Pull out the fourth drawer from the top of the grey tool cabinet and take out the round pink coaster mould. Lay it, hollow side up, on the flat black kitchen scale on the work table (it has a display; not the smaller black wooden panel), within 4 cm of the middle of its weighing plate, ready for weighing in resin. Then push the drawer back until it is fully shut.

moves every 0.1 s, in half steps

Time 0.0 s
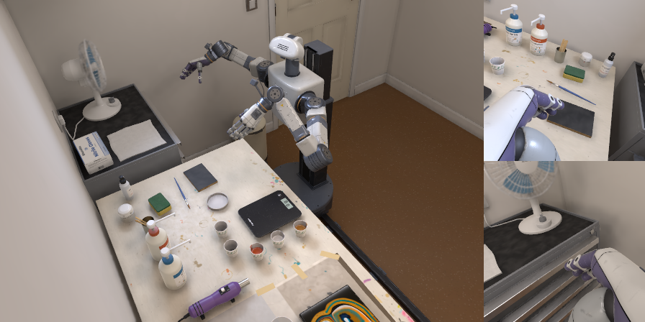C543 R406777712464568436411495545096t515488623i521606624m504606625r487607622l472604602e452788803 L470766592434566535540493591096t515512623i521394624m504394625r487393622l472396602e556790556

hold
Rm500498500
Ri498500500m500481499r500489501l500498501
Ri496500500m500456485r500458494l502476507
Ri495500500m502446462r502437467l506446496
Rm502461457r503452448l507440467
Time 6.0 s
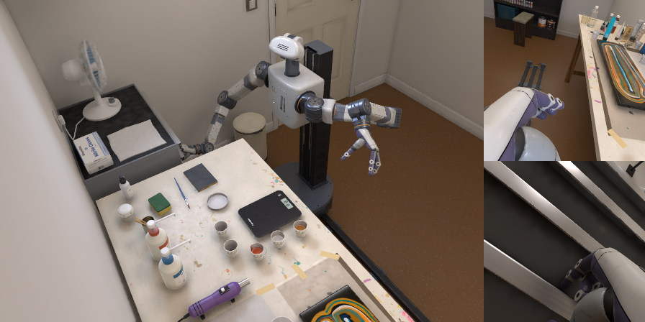C543 R365888676418535454470406483025t515519625i515574626m506543574r490541566l479539560e446846757 L586765517447566447425493566096t515512623i521394624m504394625r487393622l472396602e641781606

Rt500505500i500495500
Rt500504500i500495500
Rt500504500i500495500
Rt500504500i500494500
Rt500505500i500494500
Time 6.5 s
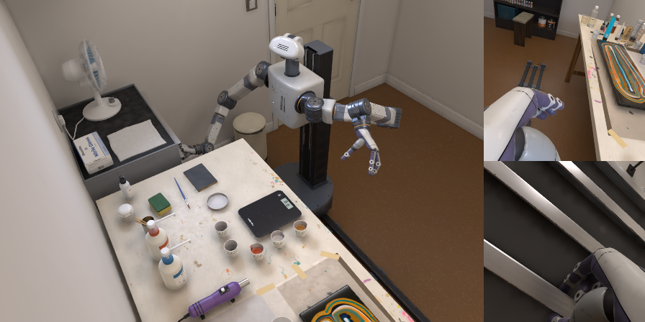C543 R365888676418535454470406483015t515525625i515567626m506543574r490541566l479539560e446846757 L586765517447566447425493566096t515512623i521394624m504394625r487393622l472396602e641781606

Rt500505500i500494500
Rt500505500i500499500
Rt500508498i501490497m500500499
Rt502524491i504474490m500500497r500500497l500500498
Rt504537482i507462480
R504500501t505540480i509460478m500500497r500500497l500500497
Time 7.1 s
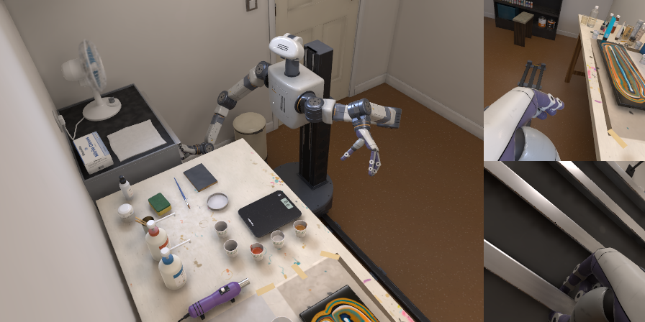C543 R365888676418534454470406483009t516529624i515563625m506544572r490541564l479539558e446846757 L586765517447566447425493566096t515512623i521394624m504394625r487393622l472396602e641781606

R513500507500498500500i509460478m500500497r500500497
R524500513m500500497l501500498
R537500520m500500497r500500497l501501498
R555500530
R575500542m500500497r500500497l500500498
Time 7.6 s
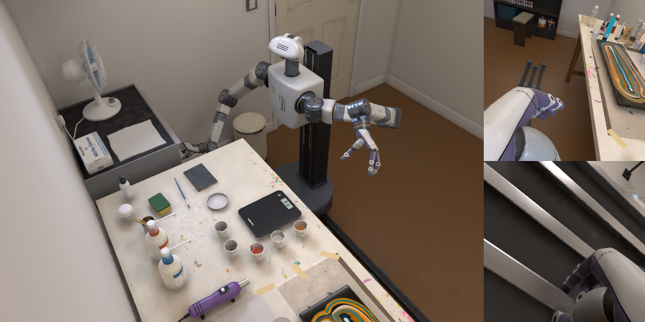C543 R372888680418533453472406483009t516530624i515564625m506544567r491540560l479540554e448846762 L586765517447566447425493566096t515512623i521394624m504394625r487393622l472396602e641781606

R589500550
R596500555m500500497r499501498l500500498
R598500558
R598500558
R597500556m500501498r500501499l500501499
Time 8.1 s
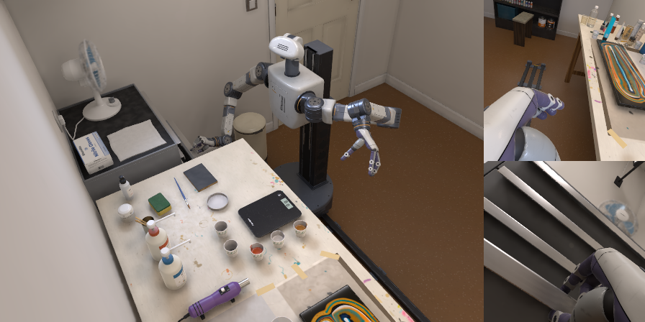C543 R395888693418533453472406483009t516530624i515564625m506544564r490541557l479540552e455843779 L586765517447566447425493566096t515512623i521394624m504394625r487393622l472396602e641781607

R596500555
R596500555500500497500
R596500555r500501499l500501499
R596500555
R596500555
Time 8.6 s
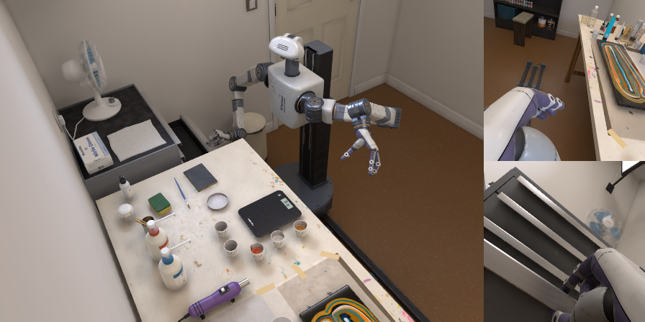C543 R418888706418533453471406484009t516530624i515564625m506545562r490543556l478542551e463840791 L586765517447566447425493566096t515512623i521394624m504394625r487393622l472396602e641781607

R596500555
R596500555
R591500553
R584500549
R566500539
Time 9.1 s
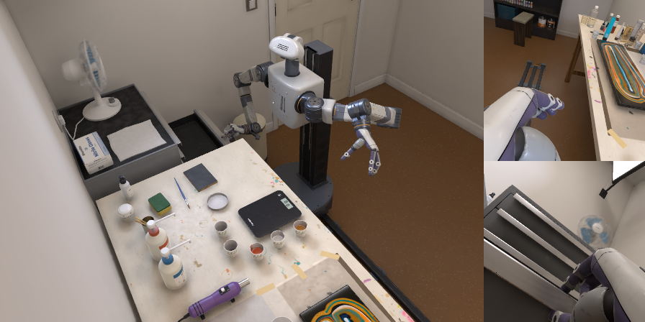C543 R440888719418533453472406484009t516530624i515564625m506545562r490543556l478542551e470837799 L586765517447566447425493566096t515512623i521394624m504394625r487393622l472396602e641781607

R546500527
R527500516
R513500507
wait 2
R503500500t503531487i506468486
R504500501t501511497i502488497
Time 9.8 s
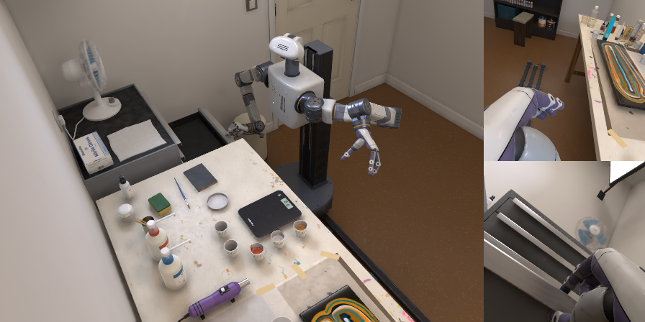C543 R445888722418533453472405484010t516530624i515564625m506545562r490543556l478542551e472836801 L586765517447566447425493566096t515512623i521394624m504394625r487393622l472396602e641781606

R506500503t500499500i500501500
R506500503t500497500i500503500
R506500503t500496500i500504500
R507500504t500483499i500516499m500499505r500500503l500498503
R520498512t500472499i500527499m500499506r500499504l500499503
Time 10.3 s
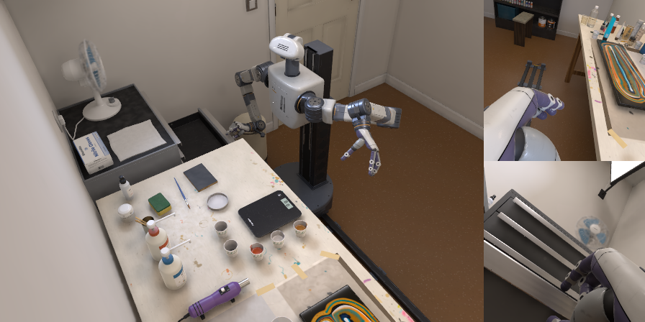C543 R446888722418534453471406483022t515522624i515572626m506544564r490542557l478541552e473836801 L586765517447566447425493566096t515512623i521394624m504394625r487393622l472396602e641781606

R532494519t500470500i500532498m500500506r500498507l501498506
R532474519499498493500t500476499i501522498m500500506r500499504l501500503
R521450513496498487500m500500505r500500503l500500503
R510418510493498476500m500500504r500500502l500500502
R500400503489496469500i500501500r500500502
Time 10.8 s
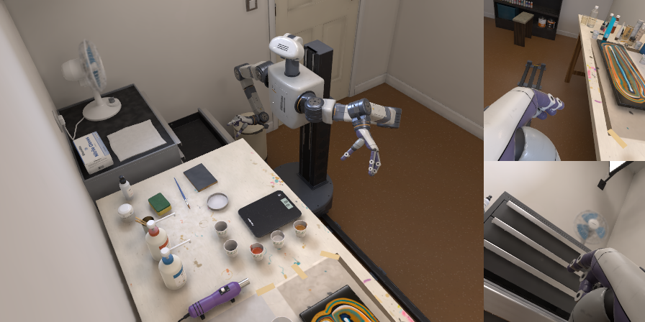C543 R452877726424542451460410486072t515488623i516605624m506544574r490541564l478540558e472827806 L586765517447566447425493566096t515512623i521394624m504394625r487393622l472396602e641781606

R478406486489498463500r500500502
R449426468488500462500l500500501
R423454450488504465500r500499501
R407478440488504467500
R400500433489506469500l501499501
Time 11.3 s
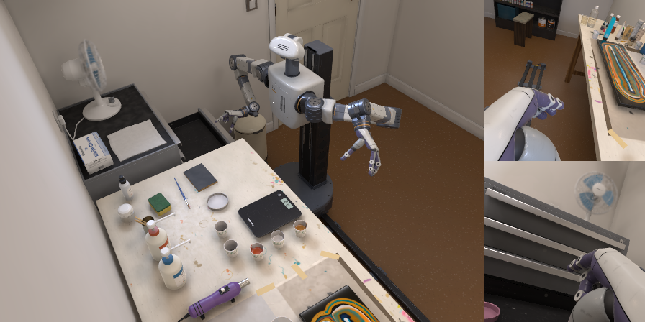C543 R437865716438558447434425495072t515488623i516606624m506544574r490540566l478540559e466811810 L586765517447566447425493566096t515512623i521394624m504394625r487393622l472396602e641781606

R399510431490506467500
R402522428493506465500e472532471
R406528427493504462500e466534463
R413536428492502460500
R421540431493500459500
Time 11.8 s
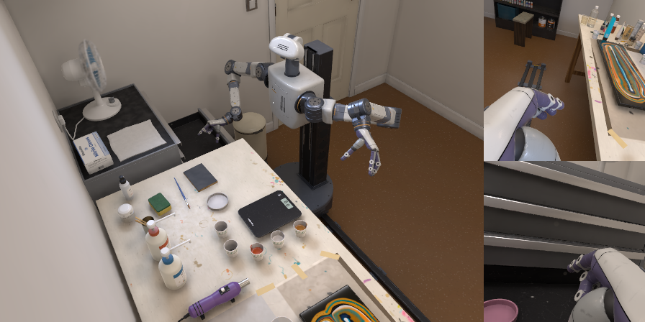C543 R415871698457570443414449502072t515488623i516606624m506544574r490540566l479539560e459818802 L586765517447566447425493566096t515512623i521394624m504394625r487393622l472396602e641781606

R431544433493498459500
R440544436493496459500
R445548439495496458500
R447548440496496459500
R450548440495496460500e460516442
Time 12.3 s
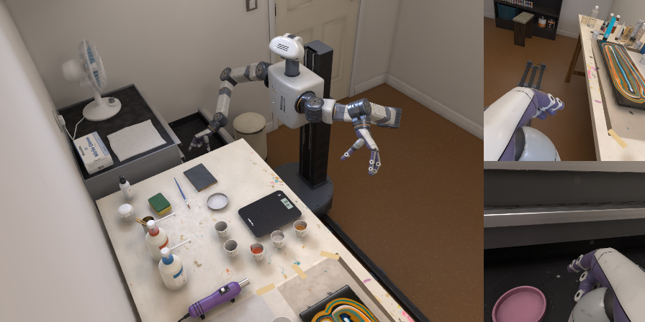C543 R402883682485577438402482501072t515488623i516606624m506544574r490540566l479539560e451826791 L586765517447566447425493566096t515512623i521394624m504394625r487393622l472396602e641781606

R455546443495496463500
R464540449496498470500
R475538452497498480500
R486536457499500490500
R496532462
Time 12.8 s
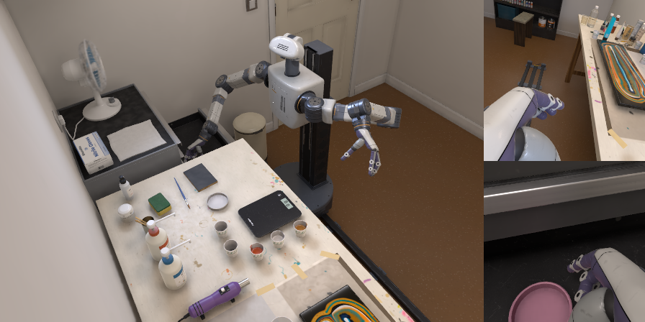C543 R396892670501576435400501499072t515488623i516606624m506544574r490540566l479539560e444830778 L586765517447566447425493566096t515512623i521394624m504394625r487393622l472396602e641781607

R500520477
hold
hold
hold
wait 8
R500514500
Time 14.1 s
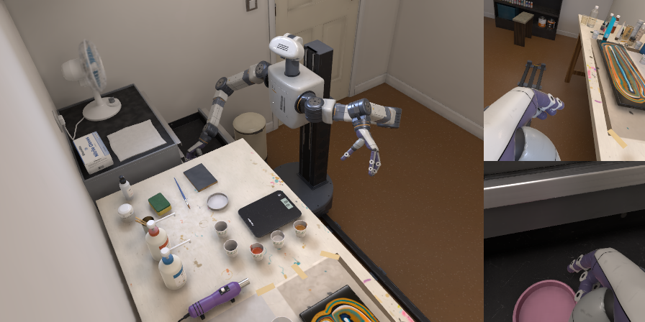C543 R396894668501576436400501500072t515488623i516606624m506544574r490540566l479539560e444833775 L586765517447566447425493566096t515512623i521394624m504394625r487393622l472396602e641781607

R500526500
R500532494
R500526489501502501500
R502518482
R502510479
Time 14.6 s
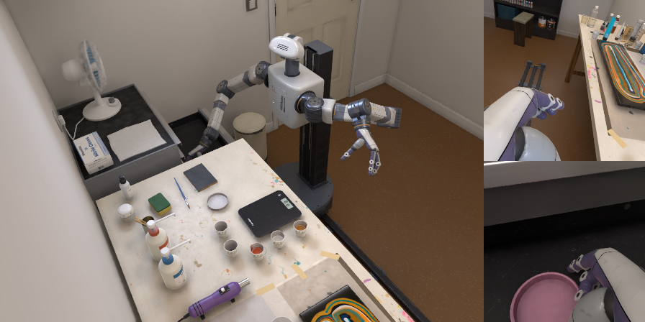C543 R396900666500577436400500500072t515488623i516606624m506544574r490540566l479539560e445837772 L586765517447566447425493566096t515512623i521394624m504394625r487393622l472396602e641781607

R500504477e492504480
R499504479
hold
hold
hold
hold
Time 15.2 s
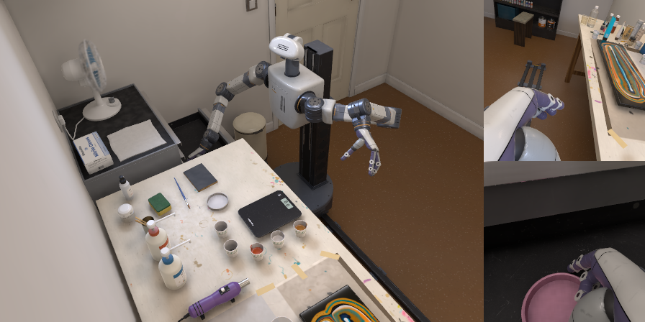C543 R396901663500577436400500501072t515488623i516606624m506544574r490540566l479539560e444838768 L586765517447566447425493566096t515512623i521394624m504394625r487393622l472396602e641782606

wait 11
Rt499505502i499489502
hold
Ri500492501
Rt500506502i500497501
Rt500511503i500494502m500500498r500501498l500500498
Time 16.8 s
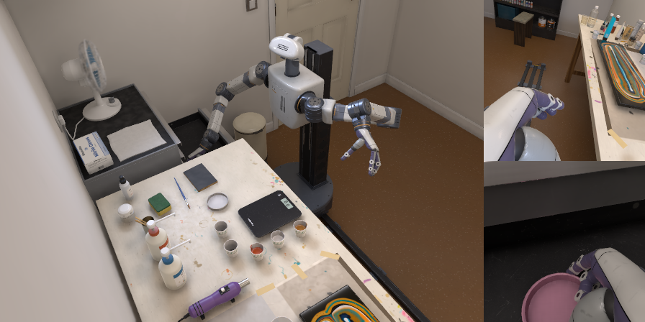C543 R396901663500577436400500501065t515491624i515598625m506544574r490540566l479539560e444838768 L586765517447566447425493566096t515512623i521394624m504394625r487393622l472396602e641782606

Ri500493502m500500497r500500497
R500498500t500509502m500500497r500500497l501500497
R503486500m500500497r500500497
R504472501t500507501m500500497r500500497l501500497
R506458503i500492501m500500497r500500497
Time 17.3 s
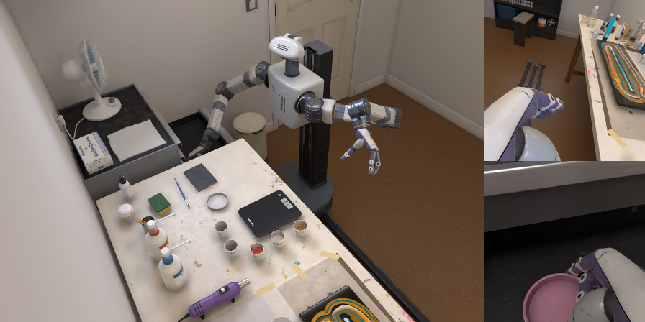C543 R397897663500577436400500501061t515495625i515597626m506544569r490540561l479539555e444837769 L586765517447566447425493566096t515512623i521394624m504394625r487393622l472396602e641782606

R504446504
R506426503m500500497r500501498l500501498
R504406504e481452524
R507390501e479444524
R507384504t500507501m500501499r499501499l500501499e480444522
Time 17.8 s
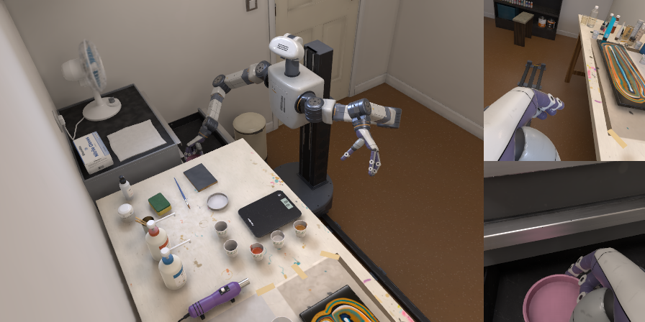C543 R398879664499577436400500501060t515495625i515595626m506544565r491541559l479540553e440828774 L586765517447566447425493566096t515512623i521394624m504394625r487393622l472396602e641782606

R507382504e484448518
R507382504e484448515
R507380501e484448513
R506382503i501494501r500501499e486452508
R504382504e486452506
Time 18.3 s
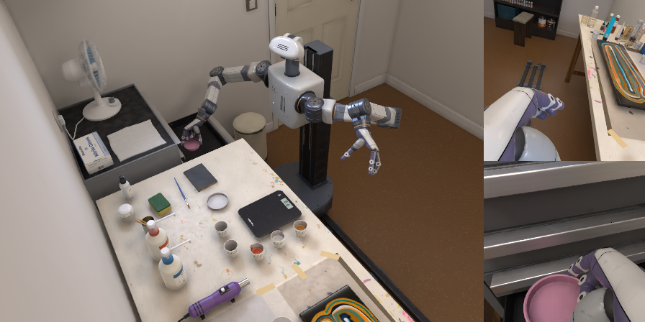C543 R400847665499577436400500501058t515497625i515595626m506545565r490542558l479541552e436815778 L586765517447566447425493566096t515512623i521394624m504394625r487393622l472396602e641781606

R506384503e486454503
R506382503e486454497
R507382504e487456496
R507380504e486456491
R508382503e485456484
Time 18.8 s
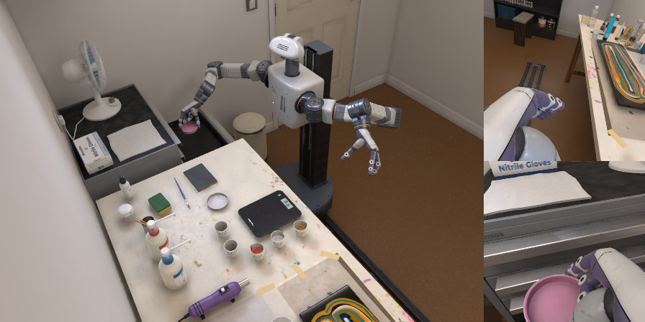C543 R401818666500577436400500501058t515497625i515594626m506545565r490542557l479541552e433804777 L586765517447566447425493566096t515512623i521394624m504394625r487393622l472396602e641781606

R507388501e485460481
R504394501e486458483
R503414503
R504438501
R501468501
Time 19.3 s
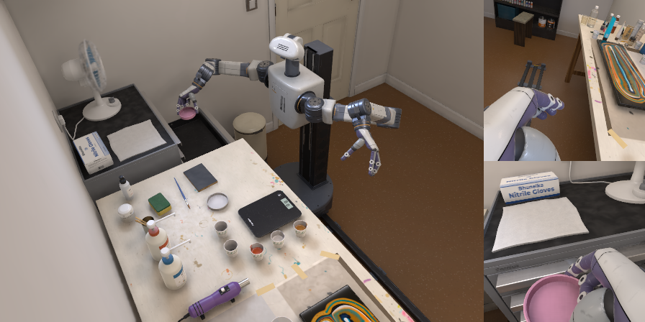C543 R403797666500577436400500500058t515497625i515594626m506545565r490542557l479541552e430795773 L586765517447566447425493566096t515512623i521394624m504394625r487393622l472396602e641782606

R500488500t502505501
hold
hold
hold
B500503500
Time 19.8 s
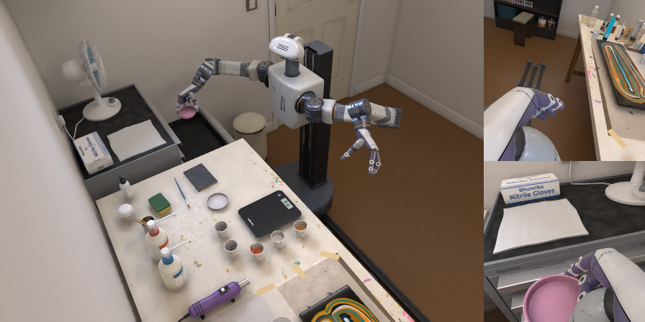C543 R403796666500577436400500500058t516497625i515594626m506545565r490542557l479541552e430795773 L586765517447566447425493566096t515512623i521394624m504394625r487393622l472396602e641782606

B500512500
Rt499504501 B500525500
B500538500
B500548500
B500557500
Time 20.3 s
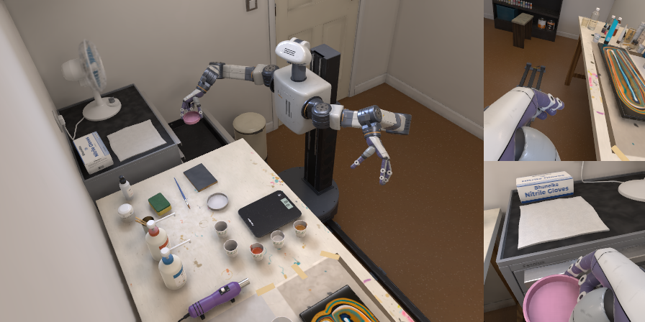C543 R411796651500577436400500500058t515497625i515594626m506545565r490542557l479541552e437795761 L595765503447566447425493566096t515512623i521394624m504394625r487393622l472396602e648782594

B500563500
B500567501
B500568501
B500567500
B500562500
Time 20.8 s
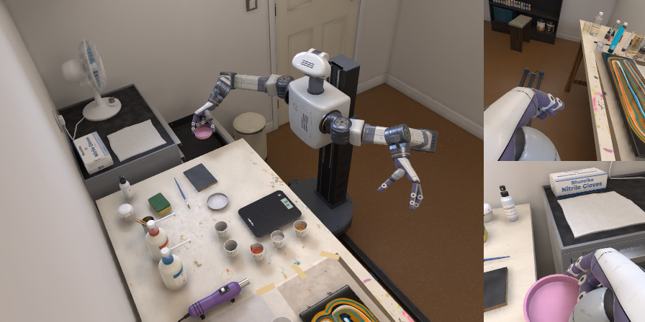C543 R428796621500577436400500500058t515496625i515594626m506545565r490542557l479541552e454795731 L612766472447567447425493566096t515512623i521394624m504394625r487393622l472396602e665782565

B500556500
B500548500
B500537500
Rt501505501i499494500 B500525500
B500512500
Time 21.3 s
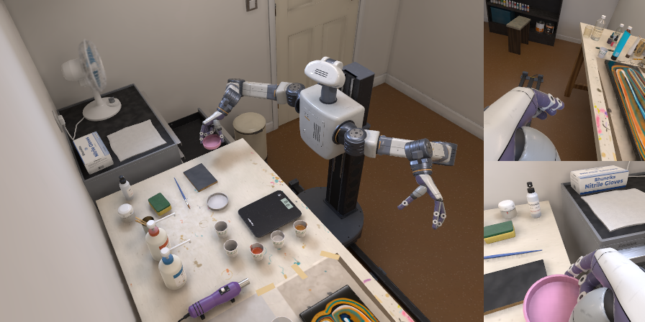C543 R439796603500577436400500500058t515496625i515593626m506545565r490542557l479541552e465795711 L623766454447567447425493566096t515512623i521394624m504394625r487393622l472396602e677782545

hold
hold
hold
hold
hold
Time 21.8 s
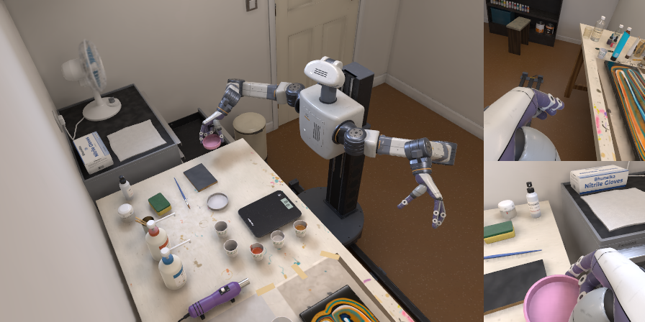C543 R438796603500577436400500500058t516496625i514593626m506545565r490542557l479541552e466795710 L622765455447566447425493566096t515512623i521394624m504394625r487393622l472396602e677782544

hold
hold
R514498480500496500500
R530496456500490500500
R547494428500484500500t499506501i501495501
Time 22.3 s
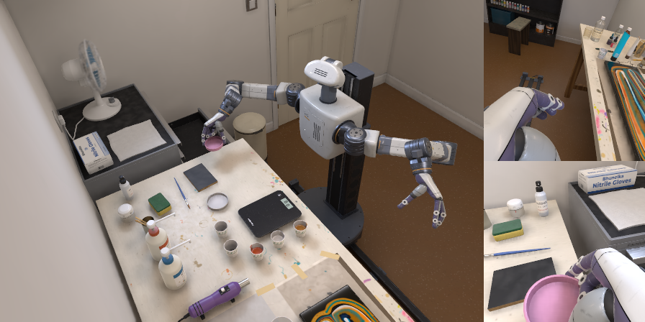C543 R442796598503577436400500496058t516496625i514593626m506545565r490542557l479541552e464795707 L622765455447566447425493566096t515512623i521394624m504394625r487393622l472396602e677782544

R555494413500480500500
R562492403500478500500e477490413
R563492402500478500500
R566494402500480500500
R565496400500482500500
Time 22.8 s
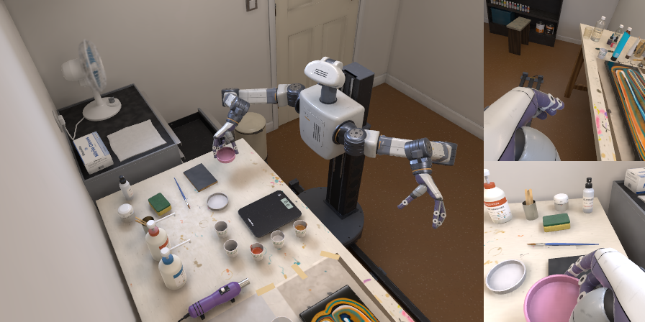C543 R458794574514577438402500479058t514497625i515594626m506545565r490542557l479541552e459793686 L622765455447566447425493566096t515512623i521394624m504394625r487393622l472396602e677782544

R565500397500486500500
R562502397499488501500e503490400
R563504396497490500500e510488395
R561506399e517488397
R563508396500496500500e524492390
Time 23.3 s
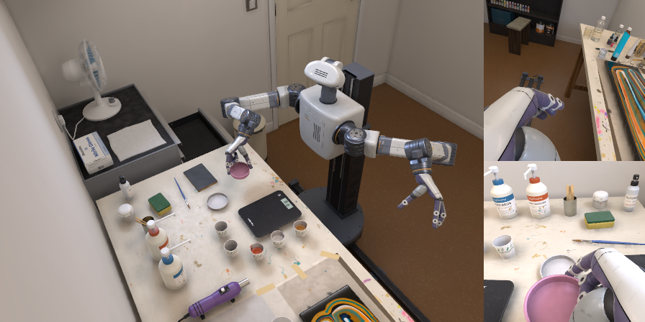C543 R473795549519577439404500471058t514497625i515594626m506545565r490542557l479541552e460791660 L622765455447566447425493566096t515512623i521394624m504394625r487393622l472396602e677782544

R561508396t501505501i500494501e529490393
R561514396e536492397
R561512396e544494399
R561512396e549492404
R559510397497500500500e552476413
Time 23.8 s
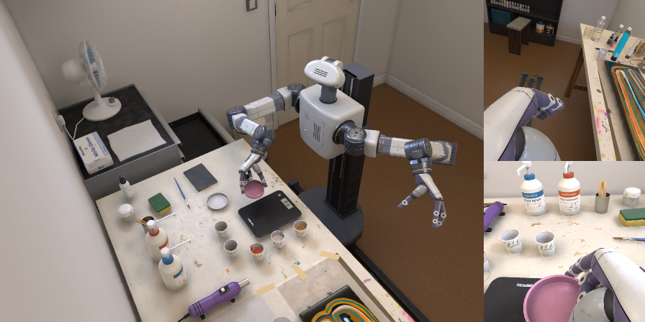C543 R488798523520577439405500469058t515497625i515593626m506545565r490542557l479541552e469789635 L622765455447566447425493566096t515512623i521394624m504394625r487393622l472396602e677781544

R555512407e552456424
R543512421e546448444
R527526445e531462466
R515540466e519478482
R504548482e510484490
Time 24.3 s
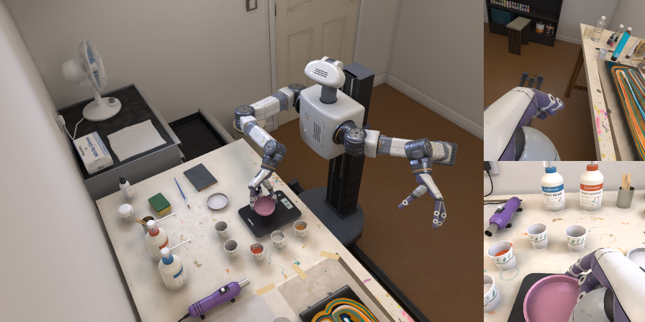C543 R496805508520577439405500470058t515497625i515593626m506545565r490542557l479541552e479780622 L622765455447566447425493566096t515512623i521394624m504394625r487393622l472396602e677782544

R503544486e509490492
R501526493e504492496
R503512497
hold
hold
hold
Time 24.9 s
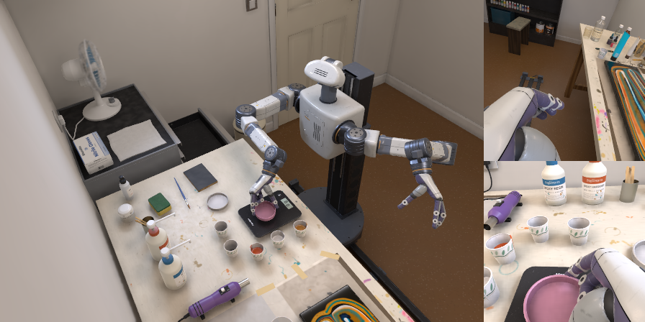C543 R496809506520577439405500470058t515497625i515593626m506545565r490542557l479541552e480779621 L622765455447566447425493566096t515512623i521394624m504394625r487393622l472396602e677781544

R499502501
R499506501
R497510500
R499512499
R500512500
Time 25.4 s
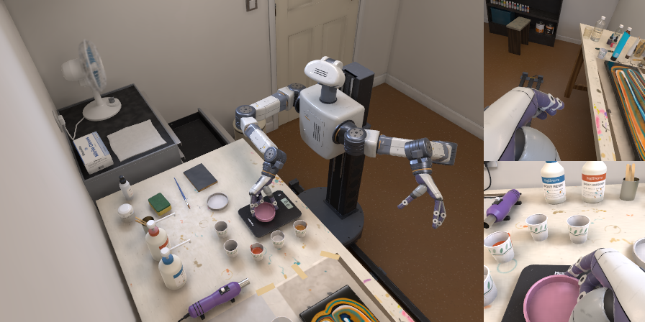C543 R496811506520577439405500470058t515497625i515593626m506545565r490542557l479541552e480780621 L622765455447566447425493566096t515512623i521394624m504394625r487393622l472396602e677781544

R500512500
R499512501
R499512501
R500512500
R500512500
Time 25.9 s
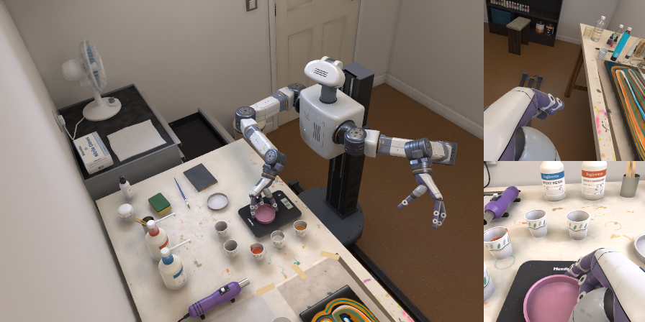C543 R496814506520576439405500470058t515497625i515593626m506545565r490542557l479541552e480781621 L622765455447566447425493566096t515512623i521394624m504394625r487393622l472396602e677781544

R500512500
R500500500
hold
R501498499
hold
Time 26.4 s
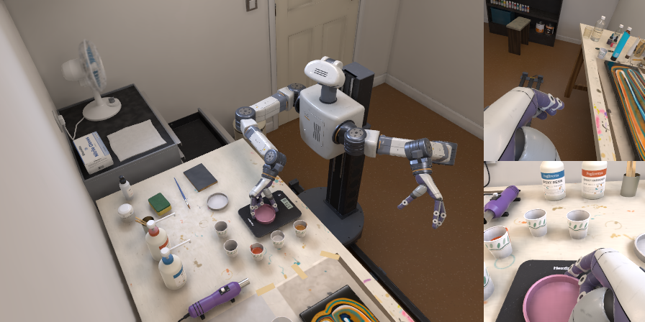C543 R496814506520577439405500470058t516497625i515593626m506545565r490542557l479541552e479782621 L622765455447566447425493566096t515512623i521394624m504394625r487393622l472396602e677781544

hold
hold
Rt499504500i501496500
Rt500501500i500499500
Rt500499500i500501500
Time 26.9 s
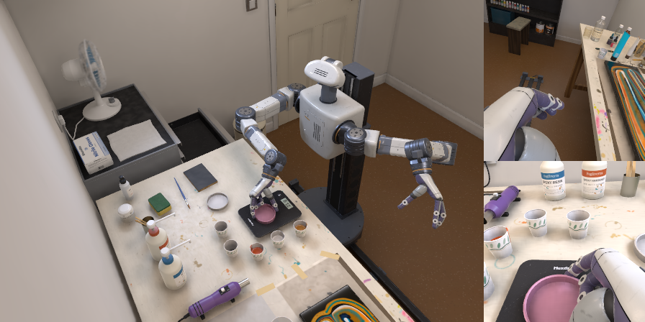C543 R496814506520577439405500470059t515496625i515594626m506545565r490542557l479541552e480782621 L622765455447566447425493566096t515512623i521394624m504394625r487393622l472396602e677781544

Rt501498500i500502501
Rt501496499i500504500
Rt500494499i500509498m500499504r500499504l500499503
Ri500508498m500499507l500499504
Rt499497499i500507498m500499507l500499502
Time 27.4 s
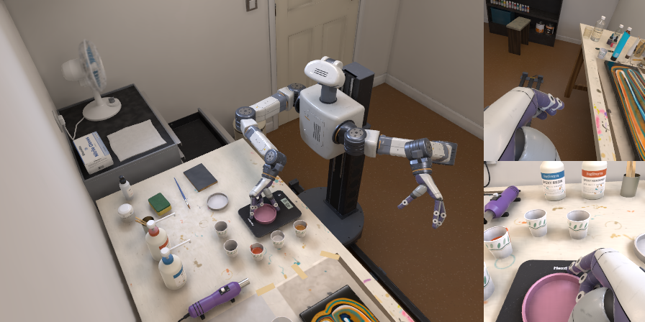C543 R496814506520577439405500470070t516489623i515604624m506544570r490541561l478540555e480782621 L622765455447566447425493566096t515512623i521394624m504394625r487393622l472396602e677781544

Rm500500505r500500502l500500502
Rr500500502
R499498501t500499500r500500502
R499484504m500500501r500500502l500500502
R497466508r500500502
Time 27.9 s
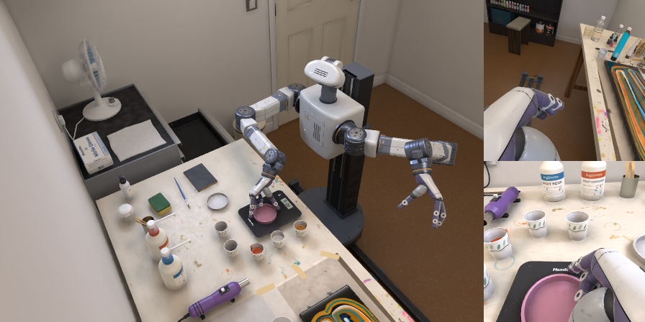C543 R496813507519577439405500470072t515488623i515605624m506544574r490541564l478540558e479781621 L622765455447566447425493566096t515512623i521394624m504394625r487393622l472396602e677781544

R496454516r500500502
R494450523500498500500l501500501
R488444539496496501500r500499501e474470539
R482438556490490504500l501499501e460472562
R477436576483482508500e444482591
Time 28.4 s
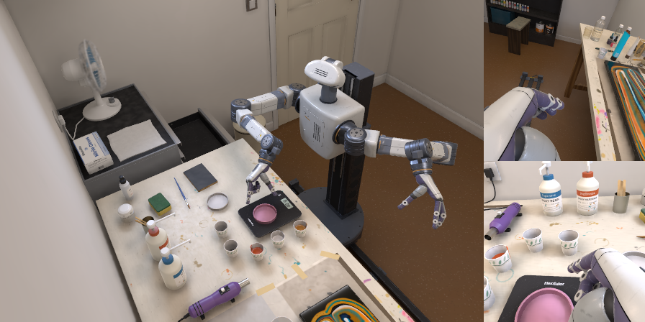C543 R493799516521574436406497466072t515488623i515605624m506544574r490540566l479539559e474775629 L622766455447566447425493566096t515512623i521394624m504394625r487393622l472396602e677781544

R475444586477476511500e437500612
R472450594473472512500e439512624
R472454597473472512500e446522631
R468462604476480512500e458524634
R463468608479488510500e469526634
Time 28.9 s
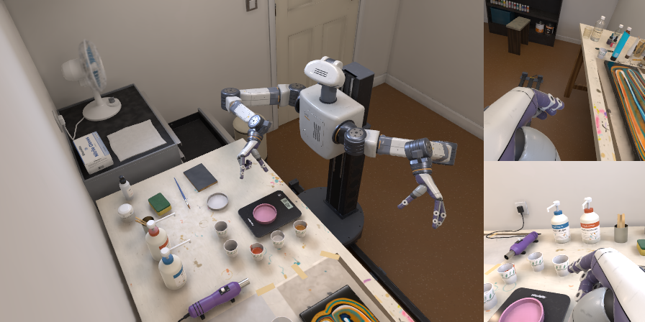C543 R487787539526562426416477451072t515488623i515605624m506544574r490540566l479539560e461778658 L622765455447566447425493566096t515512623i521394624m504394625r487393622l472396602e677782544

R458474614483494508500e482518636
R456478615486498508500e493516636
R455482614487504507500e503516634
R456486613490508504500e513516630
R453488613493510504500e524512628
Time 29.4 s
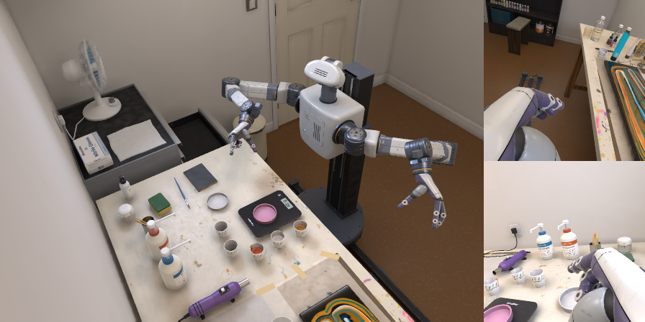C543 R476782568521555419417467456072t515488623i515605624m506544574r490540566l479539560e460782691 L622765455447566447425493566096t515512623i521394624m504394625r487393622l472396602e677782544

R452490614493512504500e534514632
R452496614493514504500e545514626
R452498614494514503500
R453506613494512503500
R453512613494512500500
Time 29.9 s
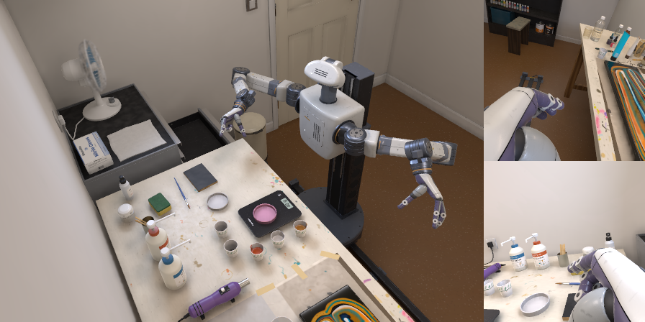C543 R464781596510551414413462467072t515488623i515605624m506544574r490540566l479539560e472786722 L622765455447566447425493566096t515512623i521394624m504394625r487393622l472396602e677782544

R456522613494510500500
R456528613494510500500
R456536610496508499500
R458544608494508497500
R461550606493506496500
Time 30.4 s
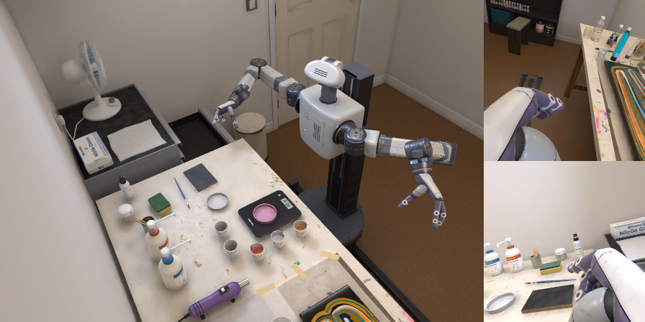C543 R453789623504546411411462476072t515488623i515605624m506544574r490540566l479539560e496789747 L622765455447566447425493566096t515512623i521394624m504394625r487393622l472396602e677782544

R464554600494504494500
R472540572
R484524541499502499500
R491514520
R494514517e514496506
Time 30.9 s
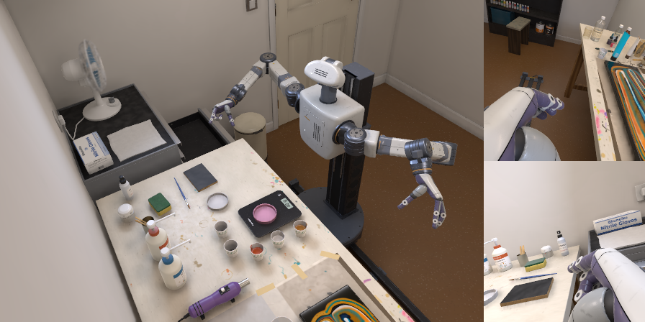C543 R448797636503544410410463479072t515488623i515605624m506544574r490540566l479539560e511786755 L622765455447566447425493566096t515512623i521394624m504394625r487393622l472396602e677782544

R494514520499500499500
R494514523
R493514521500502497500e511450500
R493514518e507438493
R491512517499500499500
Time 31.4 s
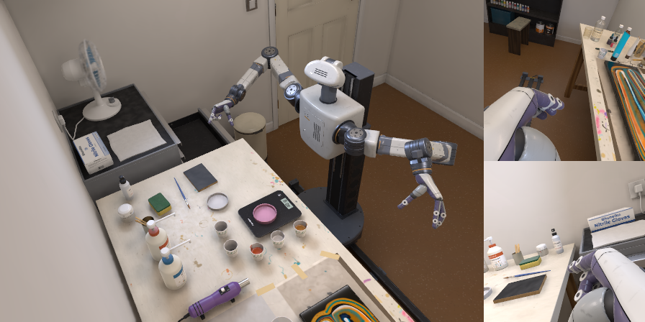C543 R447800641503544410409464480072t515488623i515605624m506544574r490540566l479539560e515778755 L622765455447566447425493566096t515512623i521394624m504394625r487393622l472396602e677782544

R491514520
R485532542497500497500
R477556570497502494500
R474574590496502493500
R475580594496500493500
